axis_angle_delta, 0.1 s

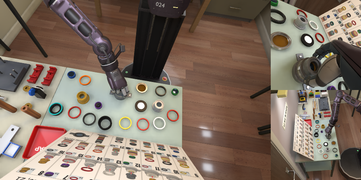R 427 -135 53, 0 -1 -100, 73 68 -1, 49, tips 13 8 104, 20 70 105, 6 70 105, -8 34 55, -18 33 50. Base. Camera 712 -69 621, -46 0 -89, -16 98 8

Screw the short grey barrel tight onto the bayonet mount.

position: 0.1 0.0 0.0; rotation: 0.01 0.01 1.00 10.7; gripper: 4.9; thumb: 0.0 -0.1 0.0; index: 0.0 0.1 0.0; middle: 0.0 0.0 0.0; ring: 0.0 0.0 -0.1; little: 0.1 0.0 -0.1
